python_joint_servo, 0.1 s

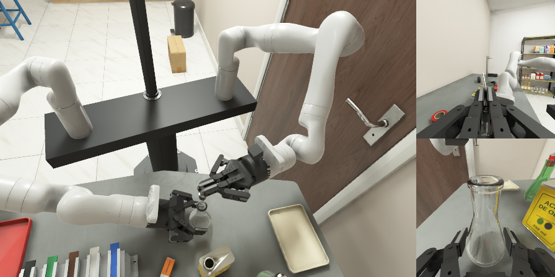R joints -33 80 -66 103 -39 4 125, 615 -38 33, 32 86 -39, 94 -35 0, 62. L joints -15 64 -36 88 97 -66 147, 614 -20 212, 8 -99 13, -100 -8 1, 6. Camera 812 -145 680, -54 30 -78, 40 91 7
right.servo_j([-0.584, 1.397, -1.150, 1.791, -0.676, 0.076, 2.185])
right.gripper.move(0.062)
left.servo_j([-0.263, 1.118, -0.620, 1.530, 1.700, -1.156, 2.571])
left.gripper.move(0.006)

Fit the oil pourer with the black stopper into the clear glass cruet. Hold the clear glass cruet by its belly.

right.gripper.move(0.052)
left.servo_j([-0.261, 1.132, -0.616, 1.523, 1.703, -1.158, 2.578])
left.gripper.move(0.000)
